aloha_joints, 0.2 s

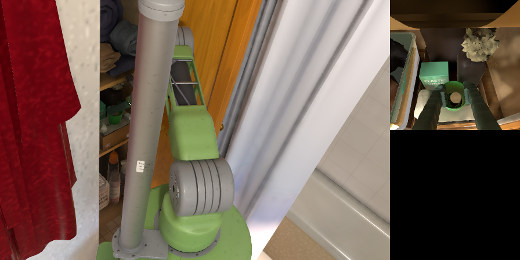R joints -13 71 86 -51 -22 18, 804 270 746, 49 42 -76, 73 -67 10, 37. Torso joints 45. Camera -445 142 1930, 70 -13 -70, 0 -98 18
[-0.231, 1.241, 1.503, -0.895, -0.393, 0.323, 0.26, 0.045]

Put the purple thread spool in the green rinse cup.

[-0.231, 1.241, 1.503, -0.895, -0.393, 0.323, 0.26, 0.045]
